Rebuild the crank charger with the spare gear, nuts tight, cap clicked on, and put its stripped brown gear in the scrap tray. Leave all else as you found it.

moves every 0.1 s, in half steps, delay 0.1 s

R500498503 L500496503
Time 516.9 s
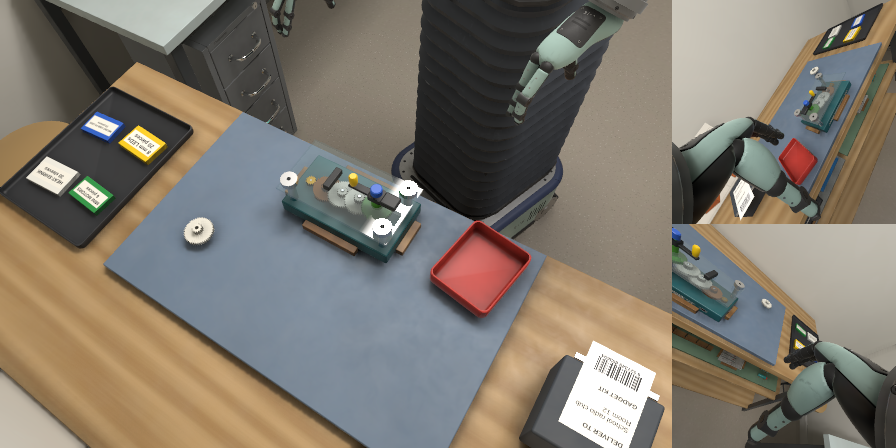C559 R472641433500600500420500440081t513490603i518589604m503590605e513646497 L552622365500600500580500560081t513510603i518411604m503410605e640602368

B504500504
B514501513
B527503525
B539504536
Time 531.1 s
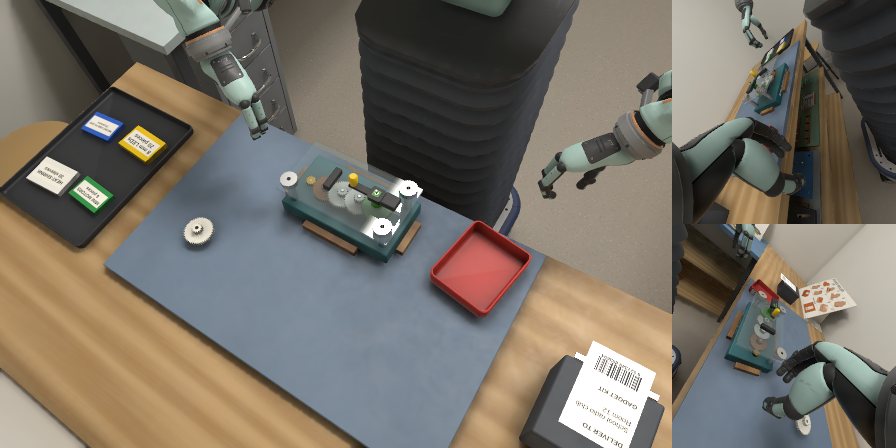C559 R451647382500600499550500413032t513517604i518561605m503561605e445643461 L564656353501600500599499514033t513483604i518438606m503438605e654606381

L432446467500490503500
L427456464499492501500
L422464463500492500500
L425472466500490500500e431530427
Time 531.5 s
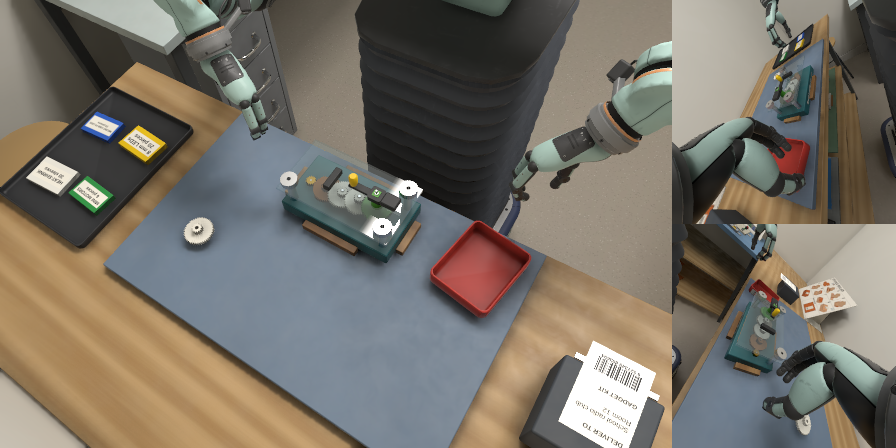C559 R451647382500600499550500413032t513517604i518561605m503561605e445643461 L550648345501600500598499520033t513483604i518438606m503438605e641610361

L433476473500490503500e434530444
L450480480500490503500e451520462
L470486488499490501500
L487492496
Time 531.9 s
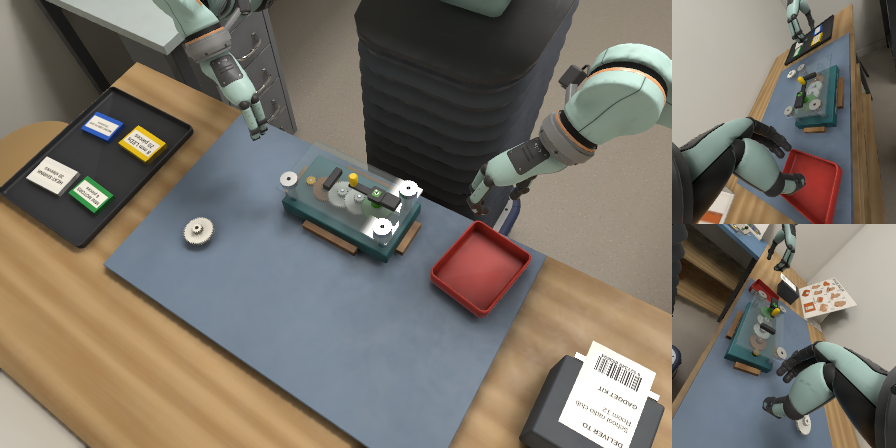C559 R451647382500600499550500413032t513517604i518561605m503561605e445643461 L537644339501600500596499528033t513483604i518438606m503438605e630614352

L497496500
hold
hold
hold
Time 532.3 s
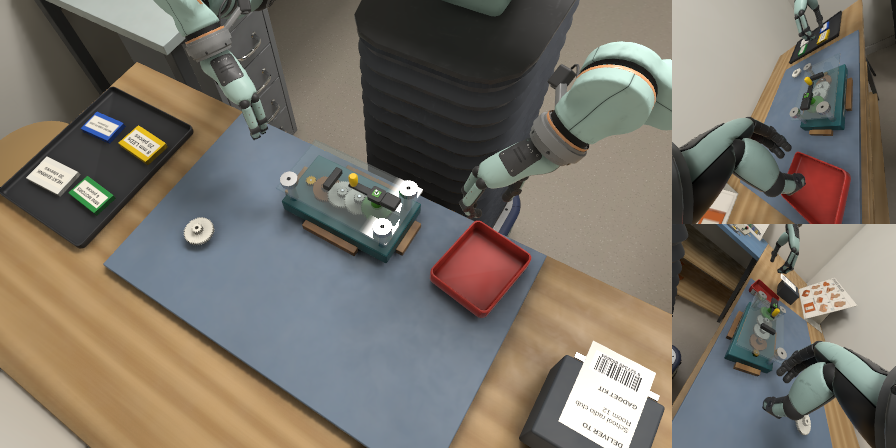C559 R451647382500600499550500413032t513517604i518561605m503561605e445643461 L536643339500600500596500529033t513483604i518438606m503438605e629614351

hold
hold
L502498504
hold
hold
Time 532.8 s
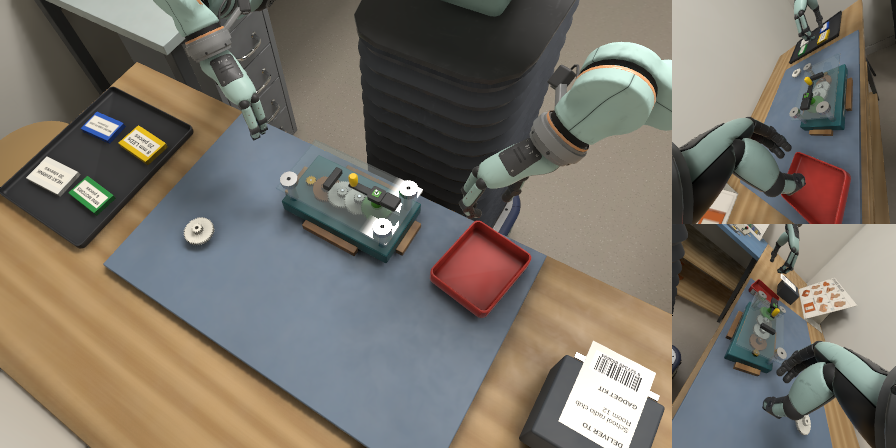C559 R451647382500600499550500413032t513517604i518561605m503561605e445643461 L536643339500600500596500529033t513483604i518438606m503438605e630614352

hold
R512494493500514500500
R528490482500530500500
R543490474500534500500
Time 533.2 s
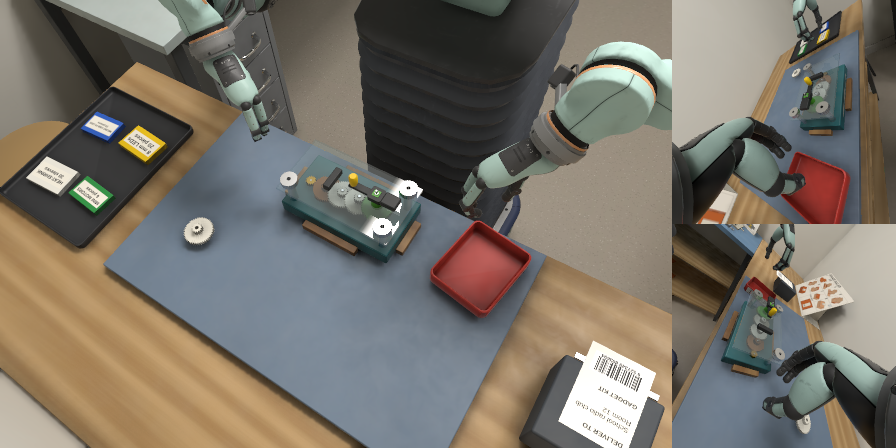C559 R455646379500600500537500407032t513517604i518561605m503561605e447643460 L536643339500600500596500529033t513483604i518438606m503438605e630614352

R554494468500534500500e536516465
R558494464500534500500e545518457
R558494464500534500500e547514456
R558496464500532500500e538508459
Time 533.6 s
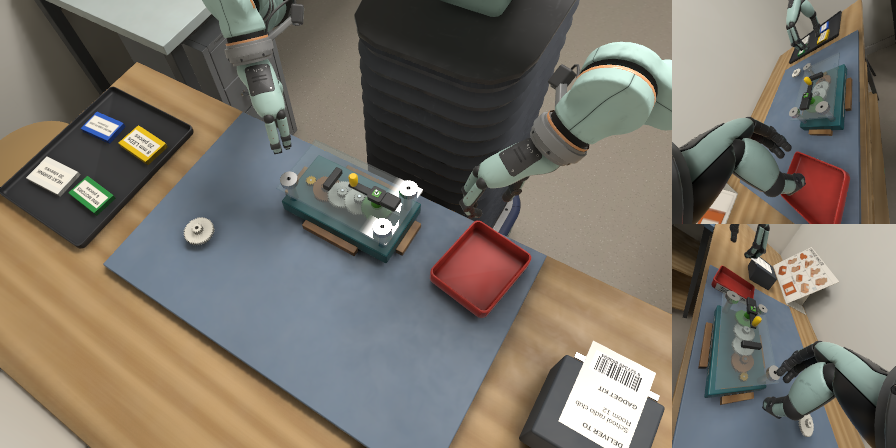C559 R468645371500600501511501401032t513517604i518561605m503561605e455647451 L536643339500600500596500529033t513483604i518438606m503438605e629615351

R560496465497532500500e517498461
R560498465497534500500e501488460 L500496503
R557500466500534500500e500484453
R557500466500532500500e507482449
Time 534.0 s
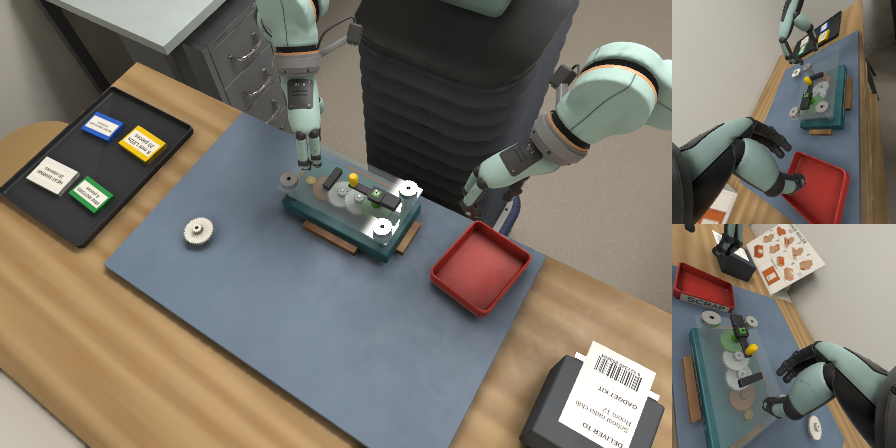C559 R481646363499600501485501401032t513517604i518561605m503561605e458645441 L536643339500600500596500529033t513483604i518438606m503438605e630614351

R558500464499532499500e514482444
R558502464499534499500e519482444
R555504467499534499500e526482445
R549508471499532499500e535484454
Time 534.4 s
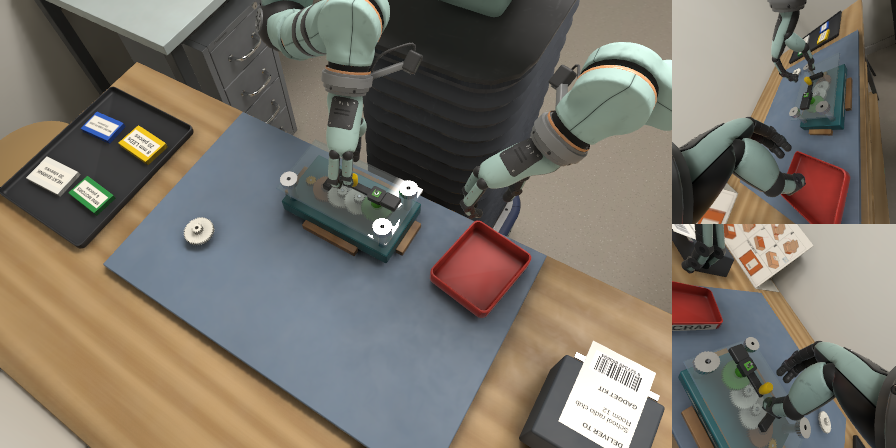C559 R493647354500600500460500408032t513517604i518561605m503561605e463641429 L536643339500600500596500529033t513483604i518438606m503438605e630614351

R539512476499532499500e544492467
R525516485499524499500e535498483
R511522497500516500500e515502498
R503524503
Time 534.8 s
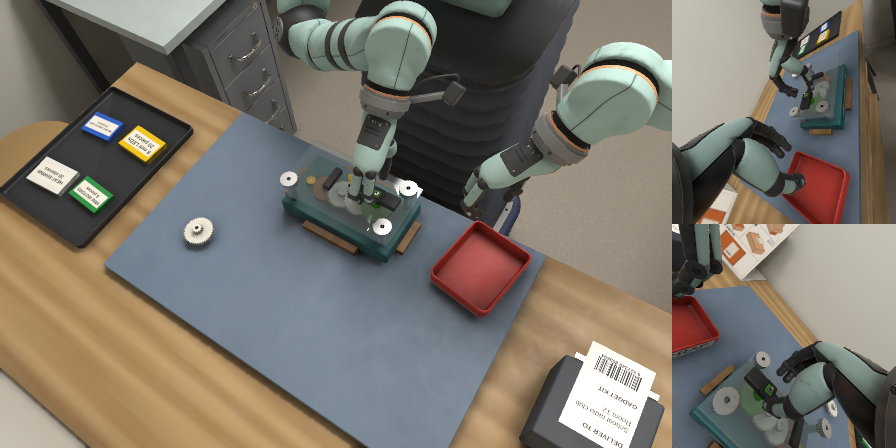C559 R498651351500600501446501416032t513517604i518561605m503561605e470640425 L536643339500600500596500529033t513483604i518438606m503438605e630614351

R499520504
R497510503
hold
hold
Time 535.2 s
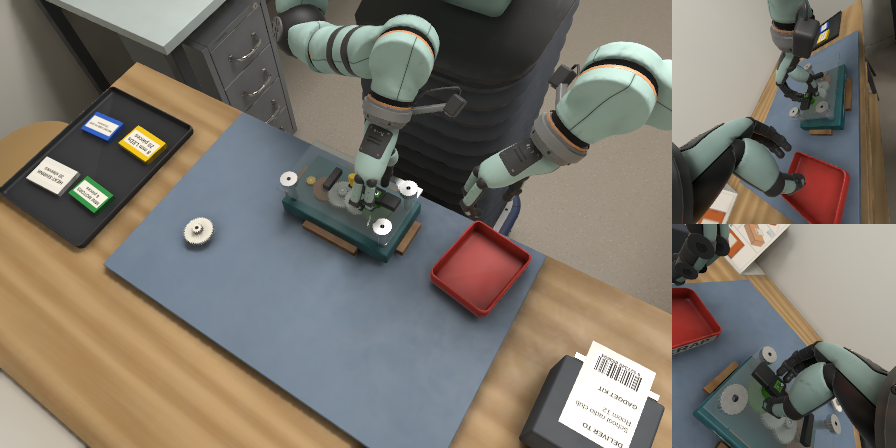C559 R498654351500600501446501416032t513517604i518561605m503561605e469640425 L536643339500600500596500529033t513483604i518438606m503438605e630614351

hold
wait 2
R497496503
hold
hold
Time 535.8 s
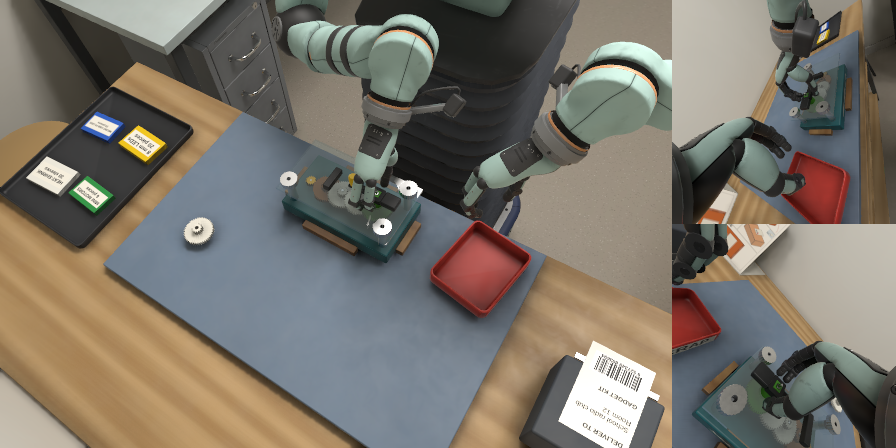C559 R498654351500600501446501416032t513517604i518561605m503561605e469640425 L536643339500600500596500529033t513483604i518438606m503438605e630614351

hold
Rt500505500i500495500m500495500
hold
Rt500505500i500495500m500494500
Rt500505500i500494500m500494500
Rt500504500i500495500m500494500
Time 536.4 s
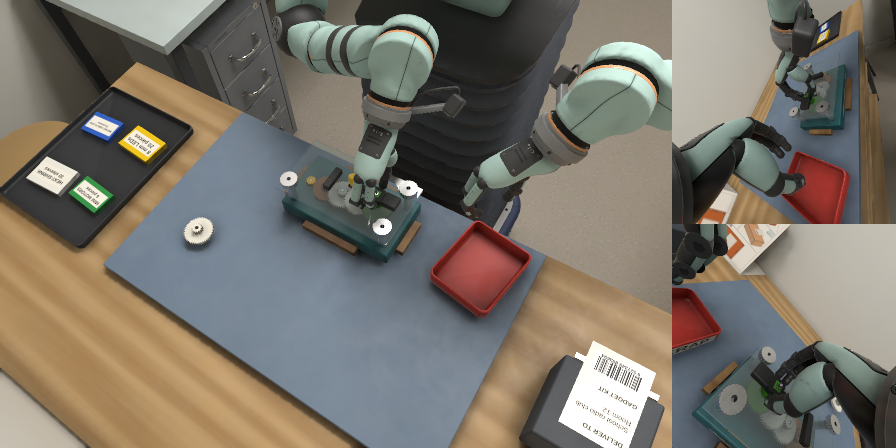C559 R498654351500600501446501416021t513522605i518556606m503555606e469640425 L536643339500600500596500529033t513483604i518438606m503438605e630614351

Rt500499500i500494500m500497500
Rt500503499i500498499m500499499
R502498504t500508498i500496498m500498498
Rt501512497i500494498m500497498
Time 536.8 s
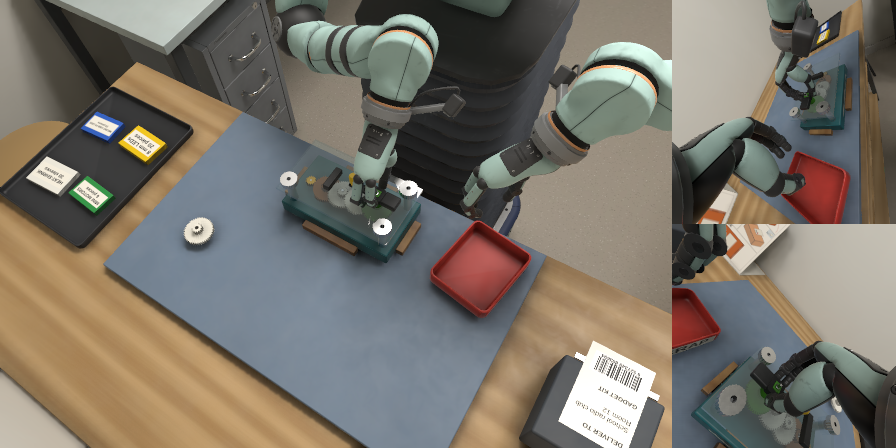C559 R498654351500600501446501416020t513522605i518554606m503554606e469640425 L536643339500600500596500529033t513483604i518438606m503438605e630614351

Ri499493498m500496498
Ri499492498m500495498
hold
hold
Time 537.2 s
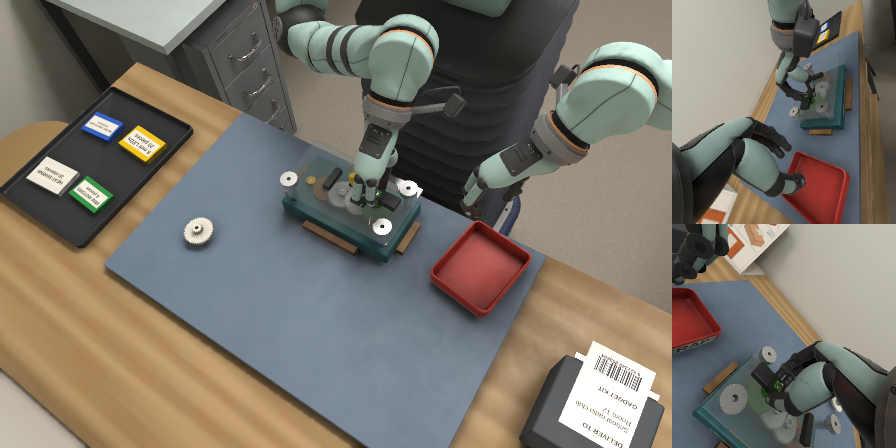C559 R498654351500600501446500416018t513524604i517554605m503554605e469640425 L536643339500600500596500529033t513483604i518438606m503438605e630614351

hold
R500484503 L487496502500516500500
R499470504499498501500 L475496504500532500500
R493462507499492501500 L469498504500538500500
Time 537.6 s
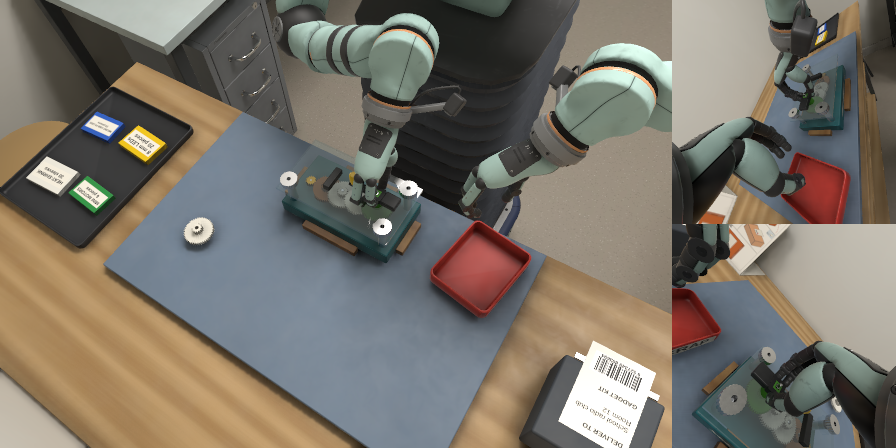C559 R498651351500600500446500416018t513524604i517554605m503554605e470640425 L533643339500600500599500517033t513483604i518438606m503438605e627614349

R485460513500484500500 L468500503500538500500
R464464530500476500500e444492510 L468500503500536500500
R442468544500472500500e396478523 L468502503500536500500
R425478556500470500500e384476545 L468502503500538500500
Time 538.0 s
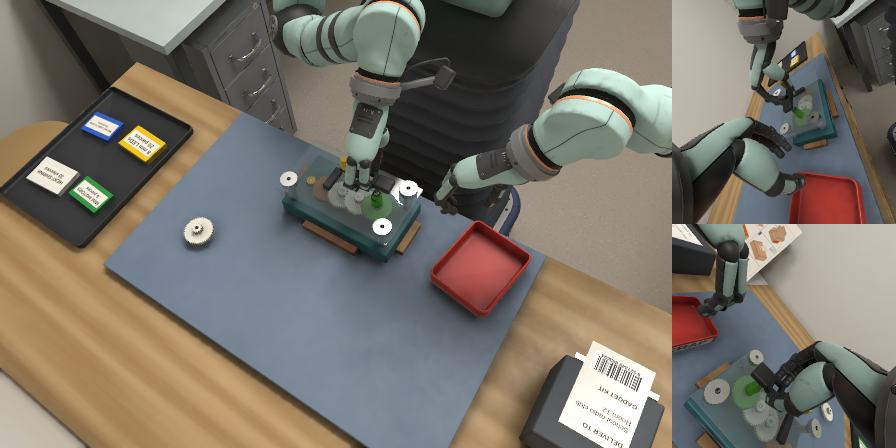C559 R491644357499600500461499408018t513524604i517554605m503554605e458638428 L526644339500600500599500488033t513483604i518438606m503438605e619615344

R420490562501468499500 L466502504500538500500
R419502564501468499500 L469504504500538500500e453512483
R419512564500468500500 L470504502499536501500
R421526561500468500500 L469504501499536501500
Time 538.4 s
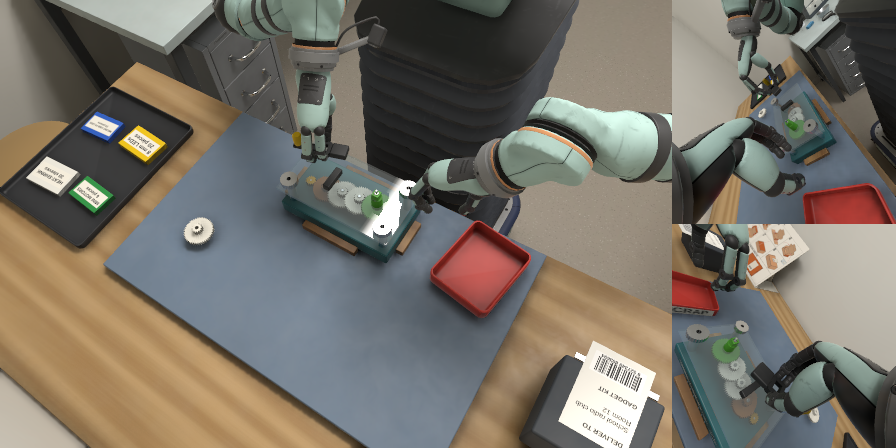C559 R473645370500600499485499401018t513524604i517554605m503554605e437634447 L519646339500600500592500460033t513483604i518438606m503438605e609617340

R425538556501468499500 L468504503500538500500
R434554550501468499500 L469504501500536500500
R445568544500470500500 L470504502499536499500
R460574531499470501500e502498568 L472506501499538499500
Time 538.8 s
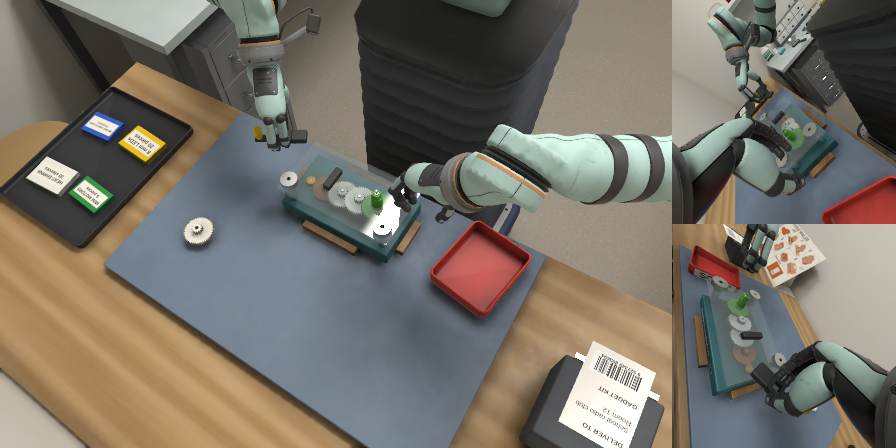C559 R458657381500600500509500400018t513524604i517554605m503554605e429630471 L512648339500600500576500435033t513483604i518438606m503438605e597617336

R475576521500470500500e508502541 L472508501500538500500
R488564513500472500500 L472508501500536500500
R497548506499476501500 L472508501500536500500
R501534501 L472510501499536501500
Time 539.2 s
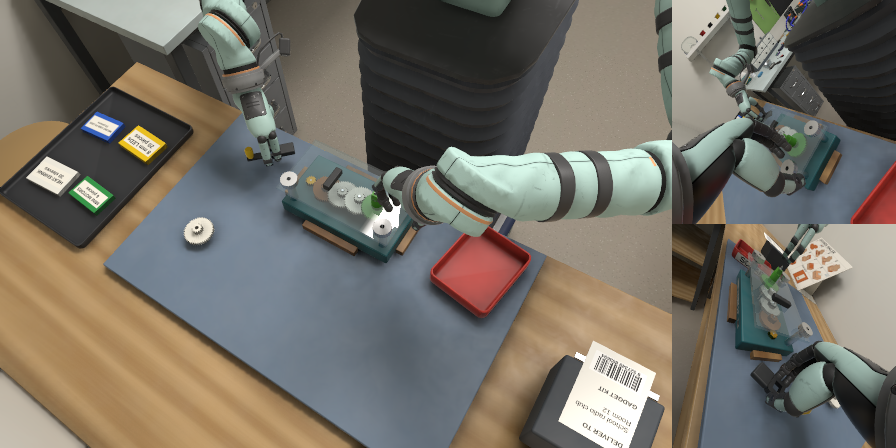C559 R454672384500600500530500405018t513524604i517554605m503554605e431630477 L505650339501600500554500416033t513483604i518438606m503438605e585615334

R501520501500496500500 L473512502499536501500
R501508501 L479516502500534500500
L485518502500528500500
Rt500510497m501497499 L493520502497516500500
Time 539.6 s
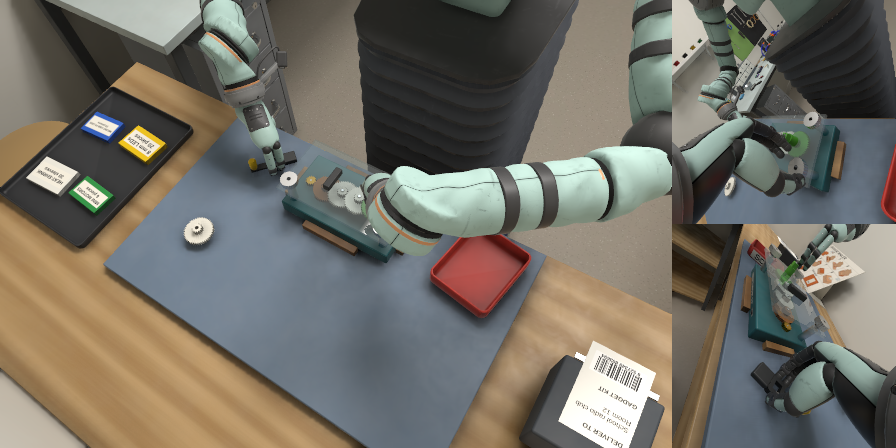C559 R454675384500600500532500405018t513524604i517554605m503554605e431631477 L500654339500600501531501405033t513483604i518438606m503438605e573615335

L501520501
L503510503500500500500
L503502500
hold
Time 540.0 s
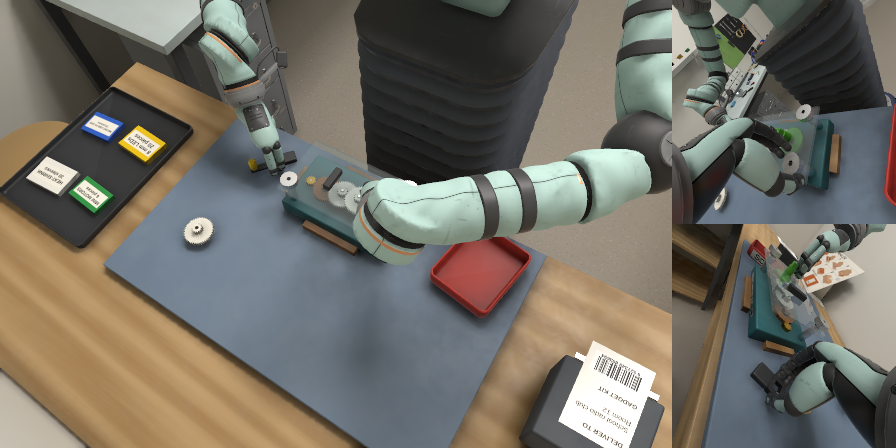C559 R454675384500600500532500405018t512524604i517554605m504554605e431631477 L500657339500600500529500404033t513483604i518438606m503438605e572616335

hold
L501496501
hold
R503498500
L503496500
